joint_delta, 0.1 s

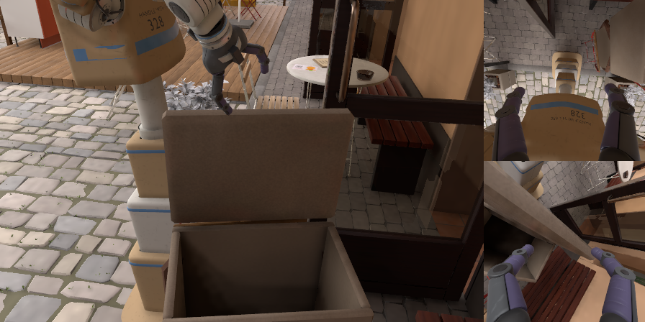R joints -29 129 -3 84 -10 62 93, 258 -435 1247, 27 57 -78, 55 57 61, 94, tips 0 -59 146, 0 52 146. L joints 144 -16 -130 37 42 117 4, 147 7 1484, 8 4 -100, 10 -99 -3, 126, tips 0 75 146, 0 -74 147. Torso joints 667. Camera 370 -1185 1512, -13 86 -50, 99 17 2

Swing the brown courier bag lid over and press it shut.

R499518524532500470629491t500504500i500494500 L500500499500500500501500
